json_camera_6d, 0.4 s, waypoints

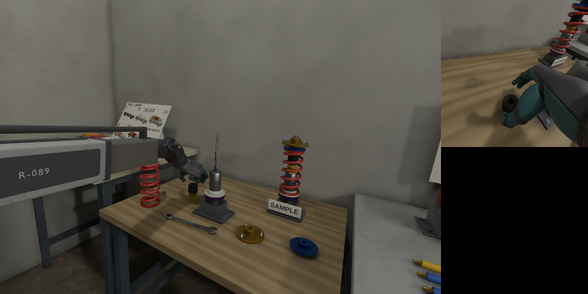R -120 144 960, -13 75 65, 98 2 18, 68, tips 15 6 122, 24 88 123, 6 90 123, -9 31 78, -18 32 71. Camera 454, 5 -97 -22
{"arm": {"position": [-0.120, 0.144, 0.960], "rotation": [-0.125, -0.661, 0.740, 0.983, 0.018, 0.182], "gripper": 0.068, "thumb": [0.015, 0.006, 0.122], "index": [0.024, 0.088, 0.123], "middle": [0.006, 0.090, 0.123], "ring": [-0.009, 0.031, 0.078], "little": [-0.018, 0.032, 0.071]}}

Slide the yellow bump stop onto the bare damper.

{"arm": {"position": [-0.122, 0.170, 0.965], "rotation": [-0.121, -0.662, 0.740, 0.984, 0.018, 0.177], "gripper": 0.054, "thumb": [0.015, 0.011, 0.122], "index": [0.024, 0.080, 0.123], "middle": [0.006, 0.080, 0.123], "ring": [-0.009, 0.031, 0.077], "little": [-0.018, 0.032, 0.071]}}
